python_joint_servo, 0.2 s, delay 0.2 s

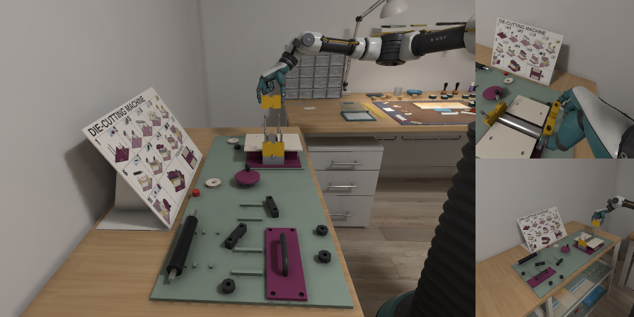R joints 14 76 78 89 -58 14, 477 -605 191, 15 39 -91, 93 -36 0, 44, tips 15 6 124, 15 85 126, 7 45 63, -10 43 56, -22 41 51. Torso joints 347. Base. Camera 868 344 455, -23 -87 -44, -96 28 -4
arm.servo_j([0.251, 1.318, 1.357, 1.556, -1.017, 0.250])
arm.gripper.move(0.044)
arm.move_thumb(0.015, 0.006, 0.124)
arm.move_index(0.015, 0.085, 0.126)
arm.move_middle(0.007, 0.045, 0.063)
arm.move_ring(-0.010, 0.043, 0.056)
arm.move_little(-0.022, 0.041, 0.051)
torso.move(0.347)
base.move(0.000, 0.000, 0.000)

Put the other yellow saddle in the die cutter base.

arm.servo_j([0.230, 1.327, 1.311, 1.603, -1.003, 0.187])
arm.gripper.move(0.029)
arm.move_thumb(0.017, 0.037, 0.120)
arm.move_index(0.018, 0.055, 0.121)
arm.move_ring(-0.010, 0.043, 0.055)
arm.move_little(-0.021, 0.041, 0.051)
base.move(0.000, 0.000, -0.001)
